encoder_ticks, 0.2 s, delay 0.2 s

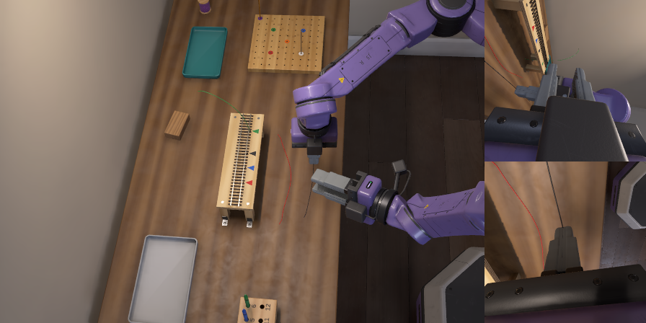R joints 99 27 76 75 70 99 101, 592 -137 68, 0 0 -100, -100 -8 0, 0. L joints 144 -8 28 120 -13 66 53, 573 -12 176, 90 -40 -16, 10 -16 98, 24. Torso joints 665. Camera 557 600 1281, 14 -50 -85, -99 -12 -9
3175,2358,2908,2896,2846,3173,3195,0,3687,1961,2364,3408,1904,2803,2652,24,665

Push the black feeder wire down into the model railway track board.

3263,2296,2886,2705,2881,3292,2967,1,3531,1895,2484,3235,1991,2921,2482,24,665
